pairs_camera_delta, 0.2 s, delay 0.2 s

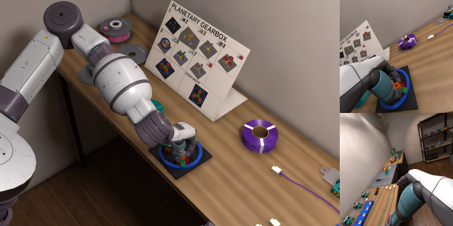R 215 366 854, 65 12 75, 54 62 -56, 119, tips 21 -14 152, 30 130 154, 6 130 155. L 39 138 1376, -2 68 73, -60 58 -55, 15, tips 22 -40 152, 34 -76 154, 9 -75 153. Base. Camera 1143, 0 -69 -72

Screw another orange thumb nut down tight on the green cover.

R: position x=+0 y=-1 z=+0 rotation rx=-0.1 ry=+0.1 rz=+0.1 thumb thumb_x=+0 thumb_y=+0 thumb_z=+0 middle middle_x=+0 middle_y=+0 middle_z=+0 | L: position x=-1 y=-2 z=+1 rotation rx=-0.4 ry=+31.4 rz=+32.3 grip=-14 thumb thumb_x=+1 thumb_y=-14 thumb_z=-4 index index_x=-2 index_y=+9 index_z=-2 middle middle_x=+0 middle_y=+7 middle_z=-2 | base forward=+0 left=+0 turn_left=+0.0
